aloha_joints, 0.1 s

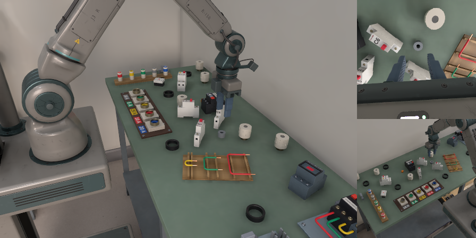R joints -4 33 -5 102 4 45 -3, 571 3 903, 0 0 -100, 0 -100 0, 42. Torso joints 501. Base. Camera 137 -729 1378, 30 80 -52, 94 -35 0
[-0.070, 0.578, -0.086, 1.788, 0.071, 0.781, -0.053, 0.38, 0.501, 0.000, 0.000, 0.000]

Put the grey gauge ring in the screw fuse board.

[-0.067, 0.586, -0.087, 1.785, 0.070, 0.772, -0.057, 0.38, 0.502, 0.000, 0.000, 0.000]
